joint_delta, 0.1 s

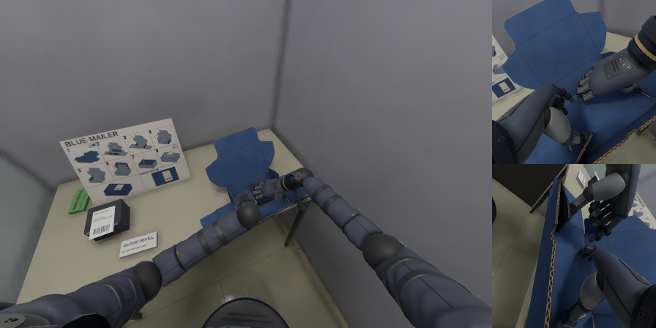R joints 38 19 -48 63 75 -58 -86, 578 -74 6, 28 5 -96, -12 99 2, 96, tips 15 -26 115, 21 120 115, 4 120 117, -13 120 113, -28 115 94. L joints 22 9 -55 97 -15 -81 86, 506 -2 55, 16 -22 -96, -90 -42 -5, 47, tips 15 -5 125, 15 -91 125, 6 -44 74, -10 -40 66, -22 -39 60. Torso joints 772. Base. Camera 129 4 703, 69 4 -73, 5 -100 0

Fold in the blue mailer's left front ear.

R499497499491501500493500t501500500i502497502m500500500r500500500l499501499 L497475514485502470517501t502501500i500500500m500500500r500500500l500500499 B500500500
